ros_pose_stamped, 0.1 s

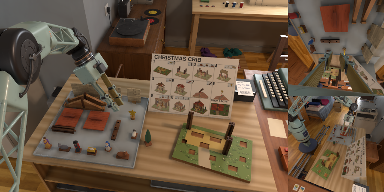R 933 -17 136, -13 -50 -85, 98 -18 -5, 33. Base. Camera 185 -286 888, 73 13 -67, 16 -99 -2
pose: {position: {x: 0.9327, y: -0.0170, z: 0.1356}, orientation: {x: 0.735, y: 0.622, z: -0.222, w: 0.155}}
gripper: {position: 0.0334}
base: {forward: 0.0000, left: 0.0000, turn_left: 0.000}

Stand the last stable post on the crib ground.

pose: {position: {x: 0.9180, y: 0.0045, z: 0.1304}, orientation: {x: 0.744, y: 0.642, z: -0.160, w: 0.090}}
base: {forward: 0.0000, left: -0.0001, turn_left: 0.000}
